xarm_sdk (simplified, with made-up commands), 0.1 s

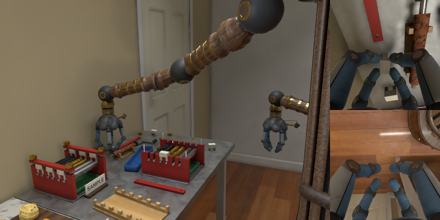R 421 -358 725, 0 -1 -100, 32 95 -1, 31, tips 0 -25 178, 26 0 179, 0 26 178, -26 0 179. L 825 433 796, 0 0 -100, -45 -89 0, 35, tips 0 27 178, 26 -1 178, 1 -27 178, -25 1 178. Base. Camera -462 944 1309, 81 -54 -23, -56 -83 -3
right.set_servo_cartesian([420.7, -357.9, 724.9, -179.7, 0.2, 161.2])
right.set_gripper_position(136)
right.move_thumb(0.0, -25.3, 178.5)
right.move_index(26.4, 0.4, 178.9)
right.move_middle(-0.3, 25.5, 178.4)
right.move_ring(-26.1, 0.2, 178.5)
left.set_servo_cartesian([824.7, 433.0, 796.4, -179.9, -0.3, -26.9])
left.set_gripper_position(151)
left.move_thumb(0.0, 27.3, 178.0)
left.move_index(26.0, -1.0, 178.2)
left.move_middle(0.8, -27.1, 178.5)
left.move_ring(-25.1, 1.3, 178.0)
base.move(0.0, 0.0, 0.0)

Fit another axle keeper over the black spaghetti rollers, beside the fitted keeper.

right.set_servo_cartesian([420.9, -357.9, 724.8, -179.6, 0.2, 161.2])
right.move_thumb(0.0, -25.6, 178.4)
right.move_index(26.7, 0.0, 179.1)
right.move_middle(-0.3, 25.4, 178.4)
right.move_ring(-26.0, -0.3, 178.7)
left.set_servo_cartesian([824.7, 433.1, 796.4, -179.9, -0.3, -26.9])
left.set_gripper_position(88)
left.move_thumb(0.0, 24.4, 176.7)
left.move_index(22.0, 1.0, 177.0)
left.move_middle(-1.1, -21.3, 176.6)
left.move_ring(-22.5, -0.9, 177.0)
